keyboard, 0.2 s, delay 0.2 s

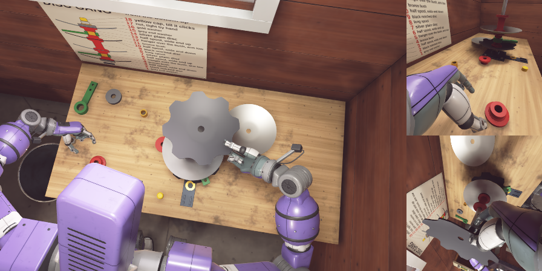R 70 935 225, -85 -14 51, -12 99 6, 1, tips 16 47 122, 24 63 125, 6 63 124, -10 43 55. L -465 1269 296, 29 82 -49, -86 0 -51, 40, tips 15 -9 125, 15 -84 125, 7 -44 75, -10 -40 66. Base. Camera 1349, 0 97 26, 100 0 0

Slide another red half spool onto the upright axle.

R> a4 f1 s1 x1 L> x1
